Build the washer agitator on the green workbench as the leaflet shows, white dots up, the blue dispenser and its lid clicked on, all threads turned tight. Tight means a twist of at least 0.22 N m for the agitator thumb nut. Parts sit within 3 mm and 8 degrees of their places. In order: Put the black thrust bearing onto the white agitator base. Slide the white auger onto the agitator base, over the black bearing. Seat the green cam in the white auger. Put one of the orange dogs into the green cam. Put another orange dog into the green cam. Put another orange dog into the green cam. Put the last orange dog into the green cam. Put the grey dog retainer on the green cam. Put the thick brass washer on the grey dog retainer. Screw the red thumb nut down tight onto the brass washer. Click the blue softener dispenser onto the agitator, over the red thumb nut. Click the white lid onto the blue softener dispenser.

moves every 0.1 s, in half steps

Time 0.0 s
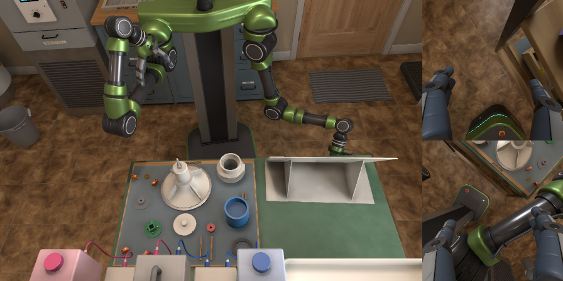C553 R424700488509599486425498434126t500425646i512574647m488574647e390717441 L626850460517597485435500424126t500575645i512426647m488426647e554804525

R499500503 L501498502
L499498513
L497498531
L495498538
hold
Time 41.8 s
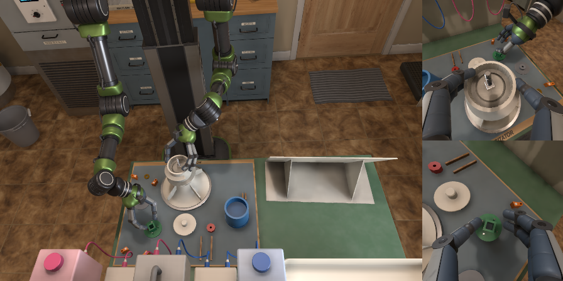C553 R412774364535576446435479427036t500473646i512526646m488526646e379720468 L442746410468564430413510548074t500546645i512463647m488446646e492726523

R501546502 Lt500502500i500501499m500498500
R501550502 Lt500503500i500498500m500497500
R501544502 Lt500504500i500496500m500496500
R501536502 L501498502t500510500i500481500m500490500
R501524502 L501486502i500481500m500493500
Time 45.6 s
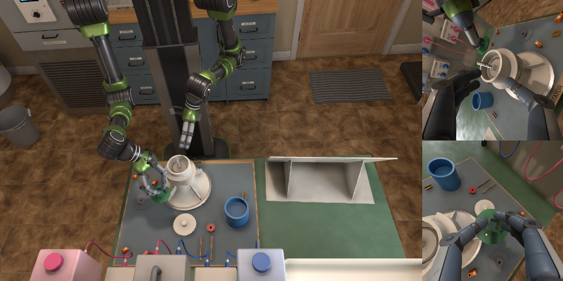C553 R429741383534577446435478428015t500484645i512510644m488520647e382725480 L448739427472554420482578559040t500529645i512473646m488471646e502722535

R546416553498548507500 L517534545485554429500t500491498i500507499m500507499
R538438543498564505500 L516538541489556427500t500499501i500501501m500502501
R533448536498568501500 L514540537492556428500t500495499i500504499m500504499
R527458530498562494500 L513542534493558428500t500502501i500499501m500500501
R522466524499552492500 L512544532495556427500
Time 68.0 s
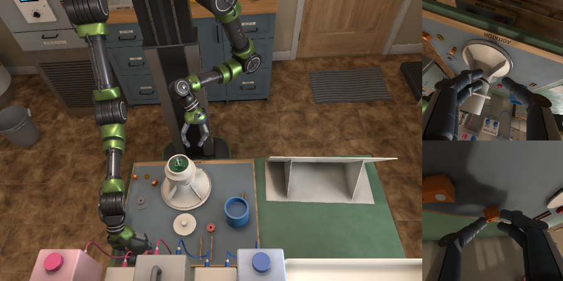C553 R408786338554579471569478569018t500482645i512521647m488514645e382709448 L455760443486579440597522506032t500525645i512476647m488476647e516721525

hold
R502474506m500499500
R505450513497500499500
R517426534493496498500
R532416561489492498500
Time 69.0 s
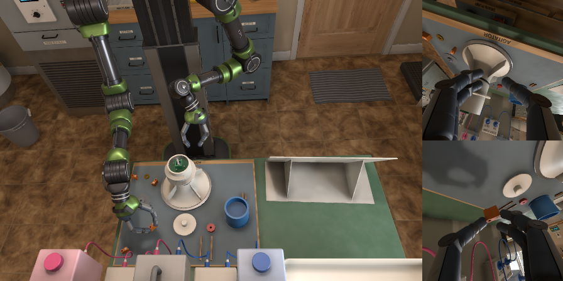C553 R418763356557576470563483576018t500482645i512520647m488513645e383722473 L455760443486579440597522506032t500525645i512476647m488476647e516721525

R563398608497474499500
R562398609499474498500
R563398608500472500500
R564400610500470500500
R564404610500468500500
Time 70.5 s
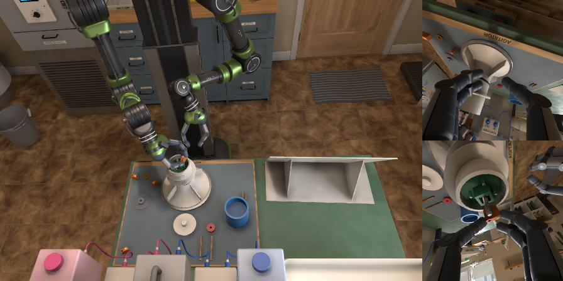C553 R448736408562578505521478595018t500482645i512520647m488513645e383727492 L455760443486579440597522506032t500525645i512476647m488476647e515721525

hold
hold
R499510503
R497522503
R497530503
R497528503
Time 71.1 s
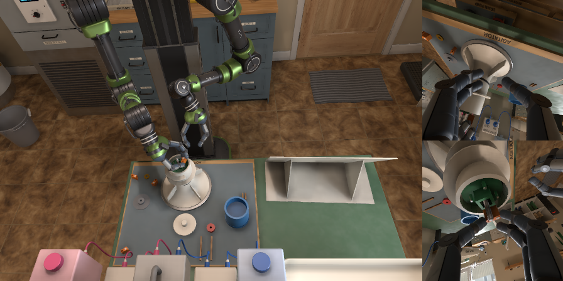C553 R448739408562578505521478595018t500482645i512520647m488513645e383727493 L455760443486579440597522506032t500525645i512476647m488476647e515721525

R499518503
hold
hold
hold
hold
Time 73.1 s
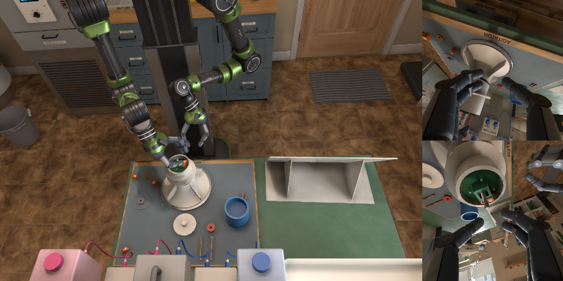C553 R448732408562578505521478595030t500476645i512523647m488523646e384726490 L455760443486579440597522506032t500525645i512476647m488476647e515721525

hold
hold
hold
R487496490505512492500t500499501i500501500 L506498493495486510500t500505500i500495500m500495500
R474492478514526482500 L515496483490472519500
R458490463523542472500t500499500m500501500 L523492472484454532500
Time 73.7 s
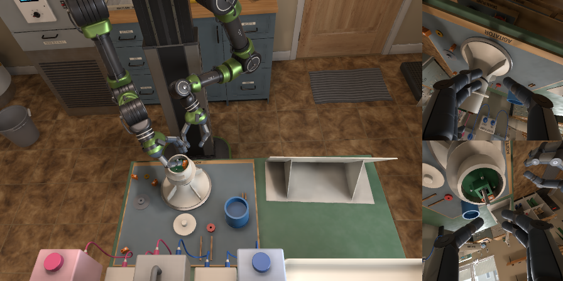C553 R447731407565576504525475594031t500475646i512524647m488523646e384726490 L456759442486577438596527511038t500528645i512473647m488473647e515721526

R447492452529554465500 L529490463480442538500t500502500
R440496444535560458500 L532490460478434543500
R436504441539564457500 L533490457477430545500
R436510441542564458500 L533490457477428545500
R436518441544564457500 L532490455477428545500
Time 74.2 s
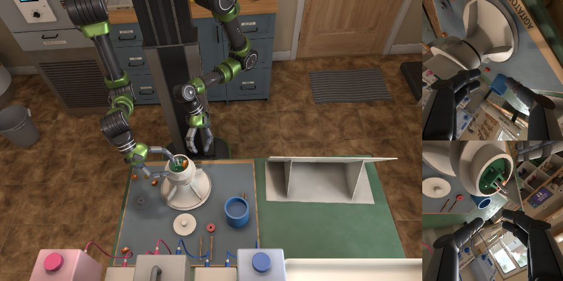C553 R436730396582556490547444569032t500475645i512524647m488524646e381726489 L462757433496564423572555543042t500530645i512471647m488471647e512721529

R437524443546564459500 L534490455477426545500
R439530442546562459500 L534490455477426545500
R440536444549562460500 L532488455477426545500
R442540445551562459500 L532488455479426545500
R442542445551562461500 L529488454479426545500
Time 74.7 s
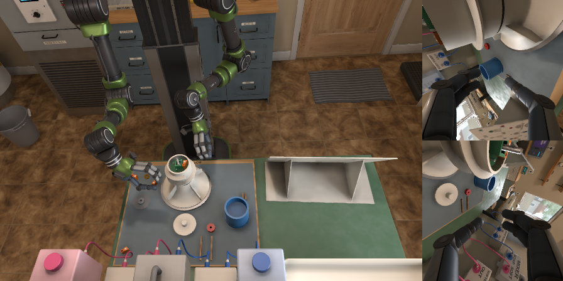C553 R424736383587538468546415523032t500475645i512524647m488524646e379726487 L469755423519554418523579557042t500530645i512471647m488471647e505723528

R442544445551560461500 L532488455481426544500
R444544444551560461500 L529488454481426544500
R444546444554560462500 L532488455481424546500
R443544443554560462500 L530488456481424546500
R442544443555560464500 L532488455481424546500
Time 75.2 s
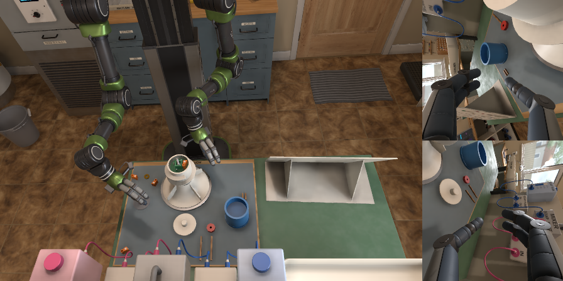C553 R412745371578531446520405474032t500475645i512524647m488524646e377725482 L476753414544553428469585544042t500530645i512471647m488471647e496726521

R441544441556558463500 L531486454483426545500
R441544441557558465500 L532486455484426547500
R443544441560556466500 L532486455486426546500
R443544441560556466500 L532486455486426546500
R445542440562554467500 L532486455486426548500
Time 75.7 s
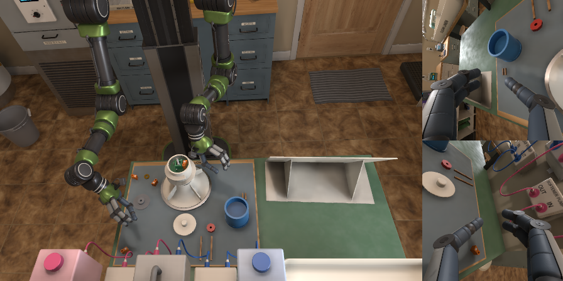C553 R400754358561539432480424439032t500475645i512524647m488524646e373722471 L483751405558563449430571508042t500530645i512471647m488471647e490727510

R445542440563552469500 L532486455486426548500
R446538444562548472500 L532486455489426549500
R453534450561544474500 L534486455491426549500
R458528458554536479500 L534486455492426550500
R468520467547528484500 L537486456492428550500
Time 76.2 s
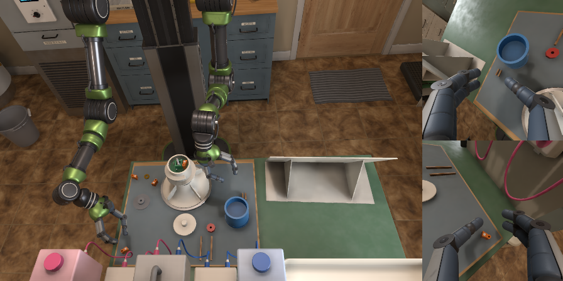C553 R389763347548558434446461426032t500475645i512524647m488524646e369713455 L489749396554580474418543462042t500530645i512471647m488471647e487727497

R479512480531518490500 L537486456494428552500
L537486458495428553500
L537486458497428553500
L537486458497430553500
R501498502500500500500 L535486458501434551500
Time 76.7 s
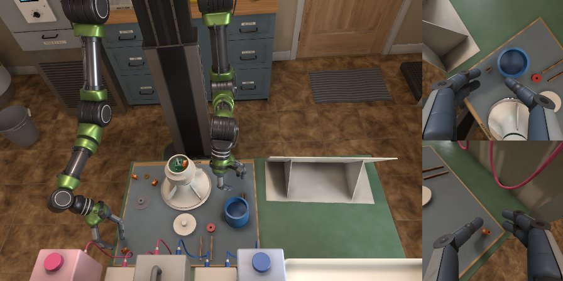C553 R387765344546564439438474426032t500475645i512524647m488524646e367709449 L496747387530595493437514423042t500530645i512471647m488471647e489725484

L534488461500438549500
L530488467502446544500
L526490473501456536500
L518494485500472523500
L508496493501486513500
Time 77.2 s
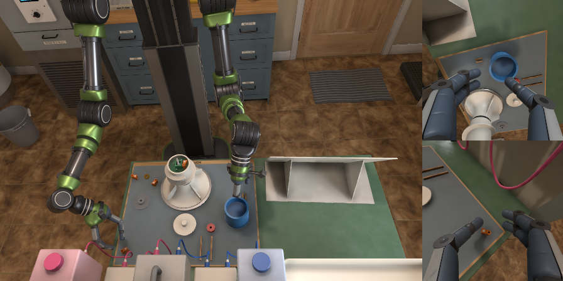C553 R387765344546564439438474426032t500475645i512524647m488524646e367709449 L501745380502600500466500406042t500530645i512471647m488471647e493723476

hold
hold
hold
L501500502
R501508502e500506494 L501510502e501510497
R501524502e500524496 L501526502e501526497
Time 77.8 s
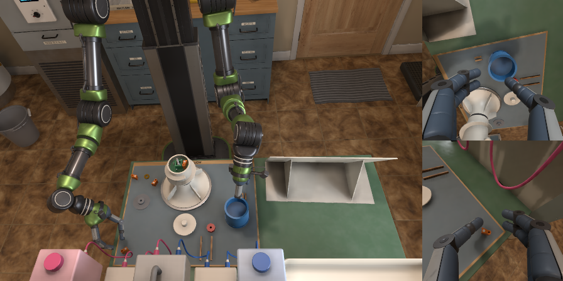C553 R387765344546564439438474426032t500475645i512524647m488524646e367709449 L501745380500600500468500405042t500530645i512471647m488471647e493723476

R501542502e500540496 L501542504e499544498
R501552502e500550496 L501550502e501552497
R501548502e499548496 L501548502e500550496
R499532503e499534496 L499532503e500536496
hold
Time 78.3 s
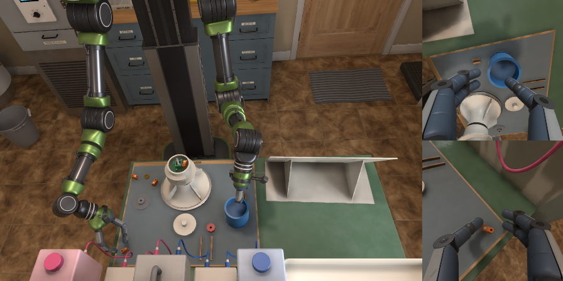C553 R387774344546564439438474426032t500475645i512524647m488524646e367718449 L501754380500600500468500405042t500530645i512471647m488471647e493732476

hold
hold
R502516506 L501500502
R504534505502502499500
R504546505
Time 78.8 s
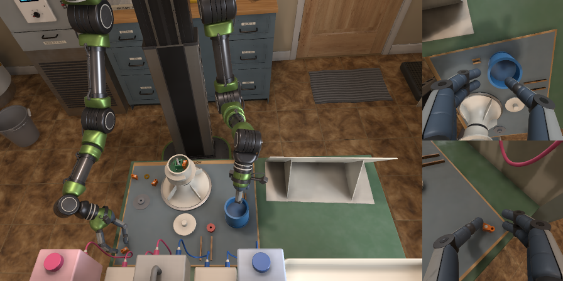C553 R387777344546564439438474426032t500475645i512524647m488524646e367719449 L501755380500600500468500405042t500530645i512471647m488471647e493733476

R501550504
R501544504
R500536504
R500522504
hold
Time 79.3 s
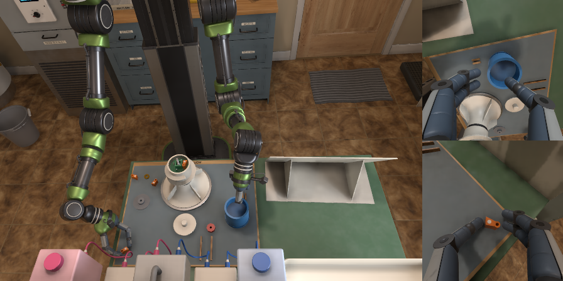C553 R387785344546564439438475426032t500475645i512524647m488524646e366717446 L501755380500600500468500405042t500530645i512471647m488471647e493733476

hold
R501500502
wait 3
Rt500504500i500494499m500496500
hold
Rt500504500i500495500m500496500
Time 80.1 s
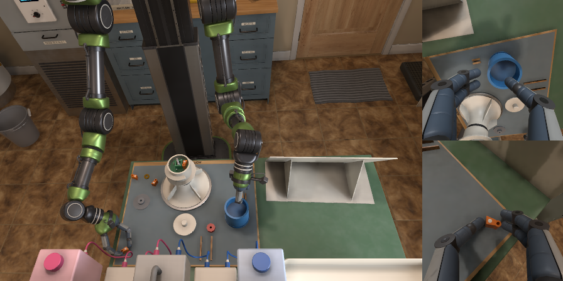C553 R387786344546565439438474426026t500478645i512521646m488522646e366717446 L501755380500600500468500405042t500530645i512471647m488471647e493733476

Rt500504500i500496500m500496500
Ri500499500m500498500
Rt500505498i500497499m500496499
Rt500505498i500497499m500495499
Rt500506498i500496499m500494498
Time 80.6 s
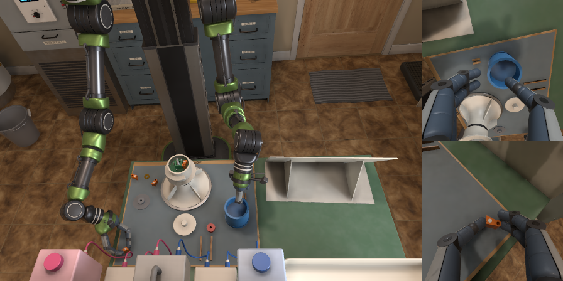C553 R387786344546565439438474426020t500481645i512516646m488520647e366717446 L501755380500600500468500405042t500530645i512471647m488471647e493733476

Rm500493498
Rt500504499
Rt500502500i500501500m500494498
Rt500500501m500495499
R501494502t500501500
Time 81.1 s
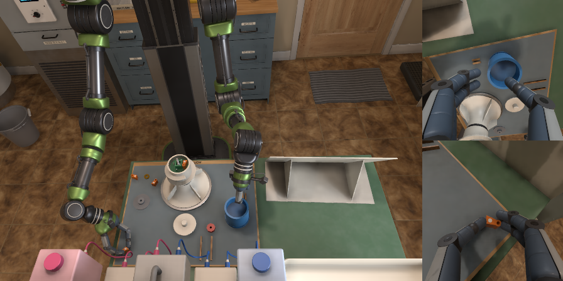C553 R387786344546565439438474426019t500481645i512515645m488520647e366717446 L501755380500600500468500405042t500530645i512471647m488471647e493733476

R504472505m500496499
R510446513t500503499
R531426535
R554416561
R575410583
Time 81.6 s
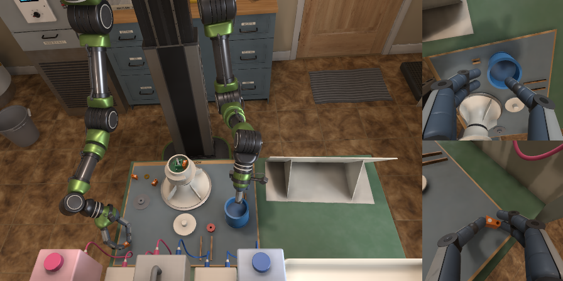C553 R391777348545565439437474426020t500481645i512515645m488520647e369723454 L501755380500600500468500405042t500530645i512471647m488471647e493733476

R586404595
R593402601t500504499i500499500m500495499
R596402604t500505498i500498500m500494498
R596404604
R594404605t500505499i500498500m500493498
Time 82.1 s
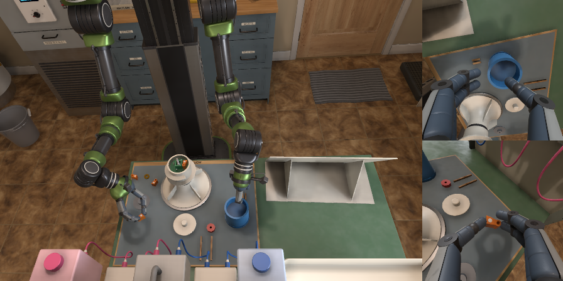C553 R409758368545565439437474427018t500482645i512514645m488520647e376733474 L501755380500600500468500405042t500530645i512471647m488471647e493733476

R594402603t500505499
R594404603499500498500m500492498
R590408600500504500500i500499500
R585418593500514504500
R574432581499534509500
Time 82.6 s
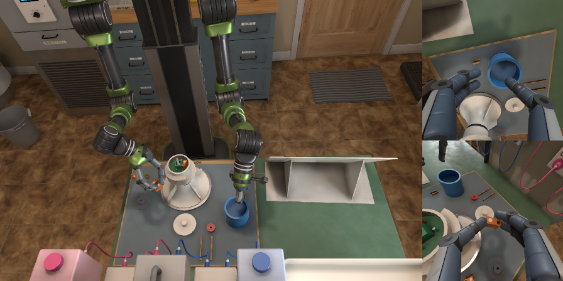C553 R427739387543565437436473428017t500482645i512512645m488520647e380736486 L501755380500600500468500405042t500530645i512471647m488471647e493733475

R563446568500556511500t500503499i500501500m500494498
R555456560498570507500t500502500i500502501m500495499
R551462555497578499500
R551470553495576491500i500501500m500494498
R547480550494568485500m500495498
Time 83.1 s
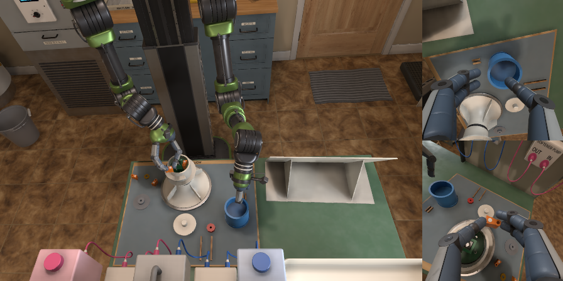C553 R438730399508566425412470464018t500481646i512514646m488520647e382737496 L501755380500600500468500405042t500530645i512471647m488471647e493733475

R536512542495548487500
R522542528t500502499i500501500m500496499
R510546515
hold
Rt500503499m500494498
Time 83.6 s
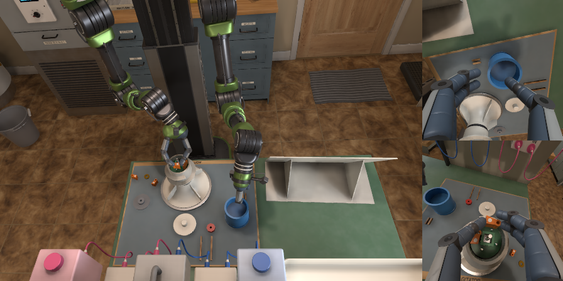C553 R443735404496564424405474484019t500481646i512514646m488520647e380738501 L501755380500600500468500405042t500530645i512471647m488471647e493733475

hold
R499500503
hold
hold
hold
R497498503
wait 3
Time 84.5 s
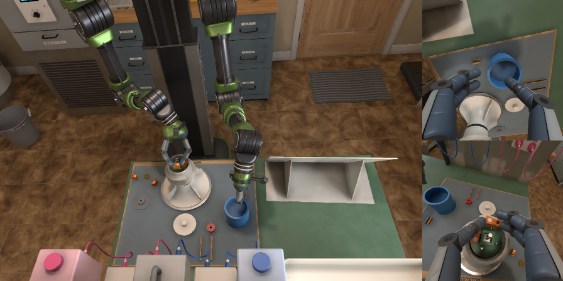C553 R443736404496564424405474483019t500481646i512515646m488519647e379738502 L501755380500600500468500405042t500530645i512471647m488471647e493733475

R501512504500502500500
R502522506500506500500
R502530506
R501526504
R499518503
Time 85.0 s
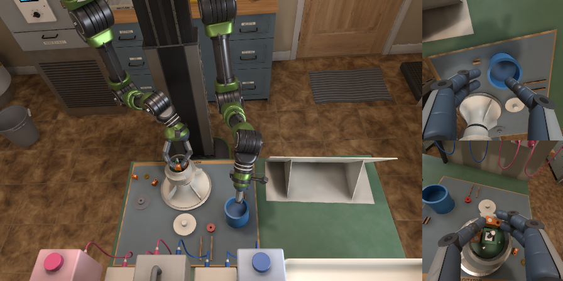C553 R443740405494564424404474486019t500481646i512515646m488519647e378738503 L501755380500600500468500405042t500530645i512471647m488471647e493733475

R499510503
hold
hold
hold
hold
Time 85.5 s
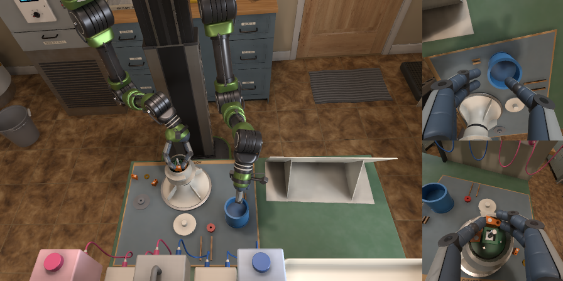C553 R443741405494564424404474486019t500481646i512515646m488519647e378738504 L501755380500600500468500405042t500530645i512471647m488471647e493733475

Rm500495499
Rt500501500m500498500
Rt500499500m500501500
Rt500498500i500502500m500502500
Rt500497500i500504500m500503500
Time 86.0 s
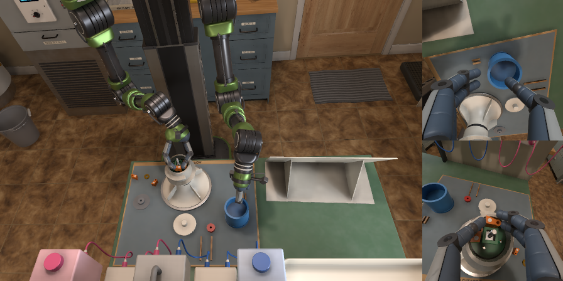C553 R443741405494564424404474486021t500480646i512515646m488521647e378738504 L501755380500600500468500405042t500530645i512471647m488471647e493733475

Rt500496500i500505500m500504500
Rt500496500i500504500m500502500
Rt500496500
Rt500496500
hold
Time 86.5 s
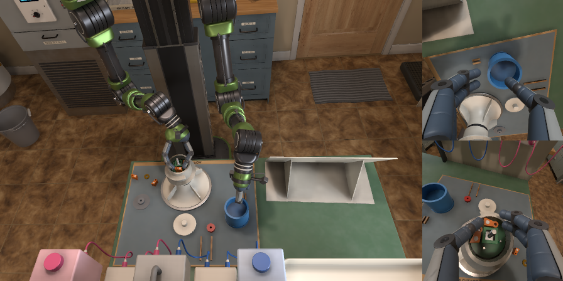C553 R443741405494564424404474486030t500475645i512520646m488524647e378738504 L501755380500600500468500405042t500530645i512471647m488471647e493733475

hold
R499486503
R499470503
R499452503t500501500
R501440502i500502500
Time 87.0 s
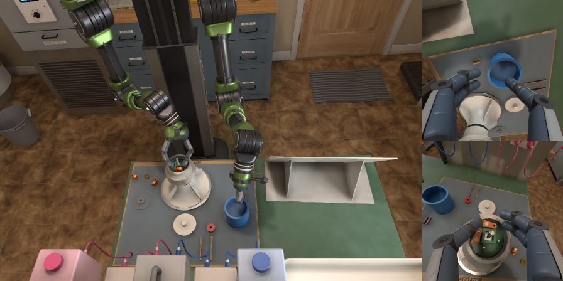C553 R443736405494564424404474486031t500474645i512520646m488524647e379738502 L501755380500600500468500405042t500530645i512471647m488471647e493733475

R501448502i500503501
R499466503t500501500
R499484503
Ri500501500
hold
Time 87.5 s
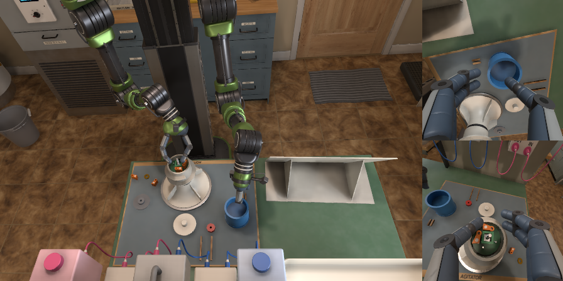C553 R443731405494564424404474486031t500475645i512523647m488524647e382737499 L501755380500600500468500405042t500530645i512471647m488471647e493733475

hold
L499496503
R499490503e500490500 L499488503e500490500
R499474503e500474500 L499474503e500474500
R499456503e500458500 L499456503e499458498
R499440503e503448497 L499440503e500446496
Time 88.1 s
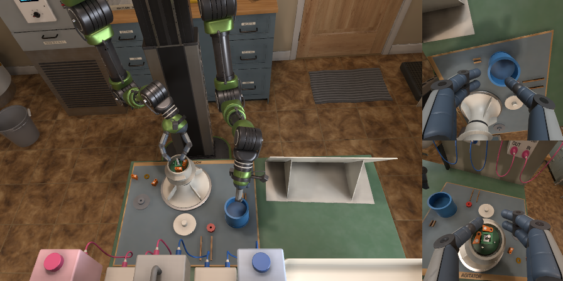C553 R443727405494564424404474486031t500475645i512523647m488524647e382734499 L501751380500600500468500405042t500530645i512471647m488471647e493730475

R499430503e506444493 L499430503e500442494
R498432501e504442494 L498432501e500442496
R498440501e501442497 L498438501e501442497
R498442501e500442500 L498442501e499442498
R499442503e500442500 L499440503e499442498
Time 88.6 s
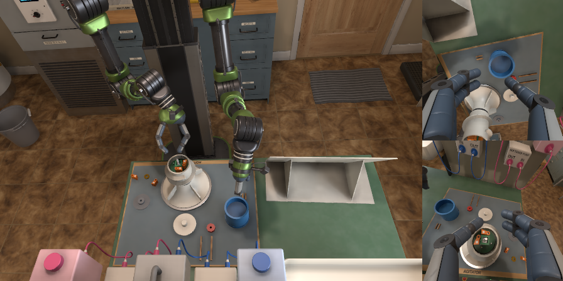C553 R443714405494564424404474486031t500475645i512523647m488524647e382723499 L501738380500600500468500405042t500530645i512471647m488471647e493718475

R499442503e500442500 L499440503e499442498
R499442503e500442500 L499442503e499442498
R499442503e500442500 L499442503e500442500
R499450503e497442503 L499450503e501442502
R499462503e494450507 L499462503e499450503
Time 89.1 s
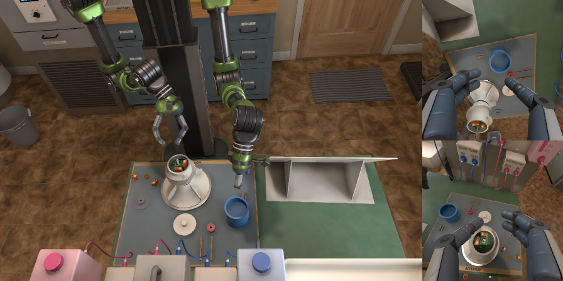C553 R443703405494564424404474486031t500475645i512523647m488524647e382711499 L501727380500600500468500405042t500530645i512471647m488471647e493706475

L499478503
hold
hold
hold
R481512507498488511500i500501500
R463530514496472523500
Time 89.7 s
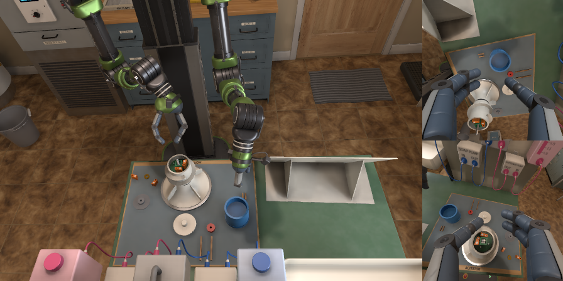C553 R443701405494564424405473485031t500475645i512523647m488524647e381707500 L501725380500600500468500405042t500530645i512471647m488471647e493703476

R438556522494456534500
R425574527494444541500
R416594528498434544500
R416610528499426541500
R421628524502420533500
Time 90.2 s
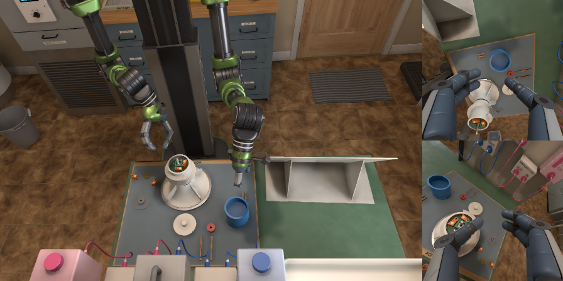C553 R429717409507562422427449453031t500475645i512524647m488524647e372707513 L501725380500600500468500405042t500530645i512471647m488471647e493703476

R428640524506418521500
R437648520508418505500
R443654518509422490500
R446656515509426473500
R447656514507434457500
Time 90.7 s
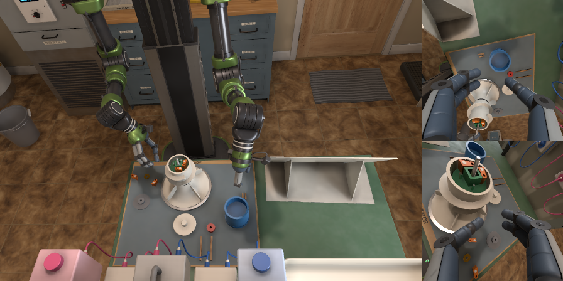C553 R417747413545566439465450421031t500475645i512524647m488524647e376706519 L501725380500600500468500405042t500530645i512471647m488471647e493702476

R451642512506446444500
R456628513507458440500
R464602512507472441500
R474578510510482449500
R484548508509492467500
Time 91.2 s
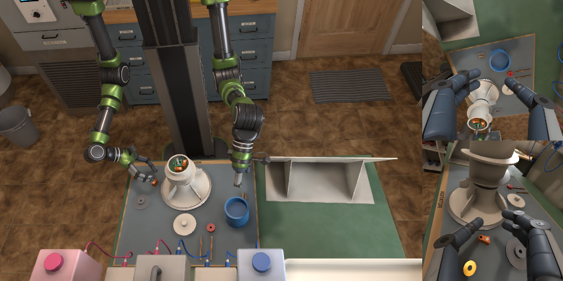C553 R409772415581542460473466410031t500475645i512524647m488524647e377707499 L501725380500600500468500405042t500530645i512471647m488471647e493703476

R492524507506496483500
R498508505
hold
hold
hold
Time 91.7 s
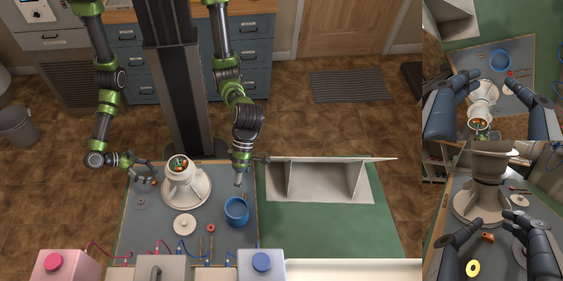C553 R408775416585537463472471408031t500475645i512524647m488524647e375707494 L501725380500600500468500405042t500530645i512471647m488471647e493703476

R501516502
R501534502
R501548504501502502500
R501550504
R501546504
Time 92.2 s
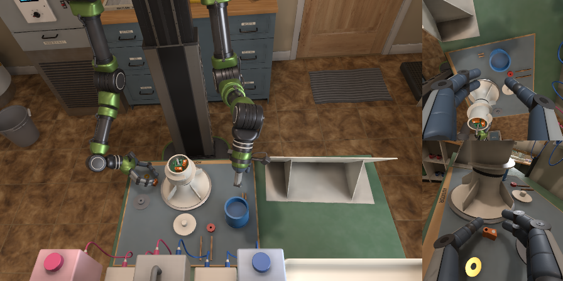C553 R409781416585537462472471408031t500475645i512524647m488524647e374706490 L501725380500600500468500405042t500530645i512471647m488471647e493703476

R501538502
R501526502
hold
hold
hold
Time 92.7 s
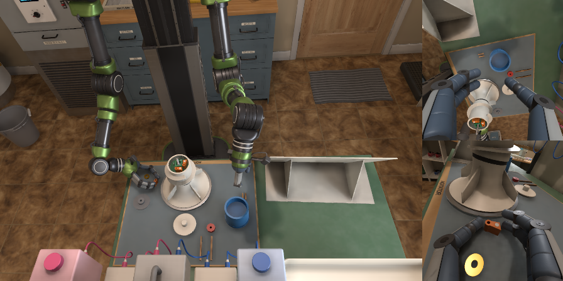C553 R409786416584538462472471409031t500475645i512524647m488524647e373706486 L501725380500600500468500405042t500530645i512471647m488471647e493703476

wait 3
Rt500505500i500495500m500494499
hold
Rt500505500i500495500m500494500
Rt500501500i500499500m500499500
Rt500504499i500498499m500497499
